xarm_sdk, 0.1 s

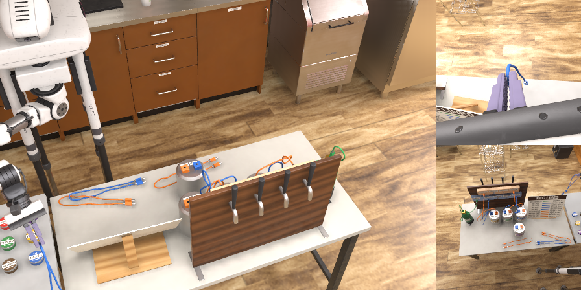R 950 -118 1205, 62 17 -77, 26 -97 0, 5. Base. Camera 1899 95 2450, -66 26 -71, 36 93 1
arm.set_servo_cartesian([950.2, -117.9, 1205.4, -180.0, -40.1, 14.9])
arm.set_gripper_position(40)
base.move(0.0, 0.0, 0.0)

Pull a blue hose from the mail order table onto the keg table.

arm.set_servo_cartesian([950.1, -117.9, 1205.6, -180.0, -40.1, 14.9])
arm.set_gripper_position(42)
base.move(0.1, -0.1, 0.0)
